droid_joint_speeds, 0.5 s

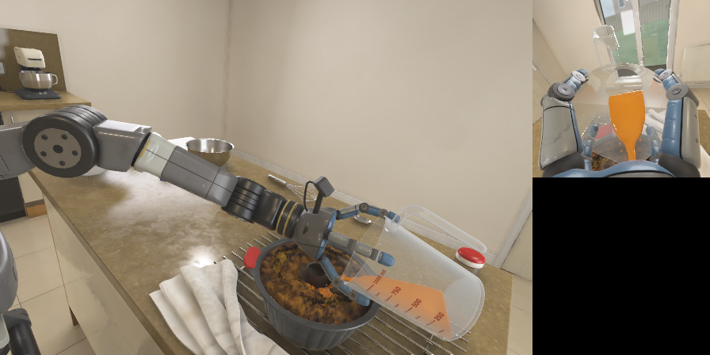R joints 40 66 50 -118 37 -86, 493 -550 1129, 31 -95 -11, -55 -8 -83, 113, tips 0 -61 124, 61 0 124, 0 66 124, -61 0 124. Torso joints 297. Camera 110 -634 1384, 71 58 -39, 67 -74 10

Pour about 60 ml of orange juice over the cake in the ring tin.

[0.01, 0.02, -0.06, 0.10, -0.05, -0.11, 0.22, 0.000, 0.000, 0.000, 0.000, 0.000, 0.000, -0.002, 0.000, 0.000, 0.000, -0.002, 0.000, 0.000]
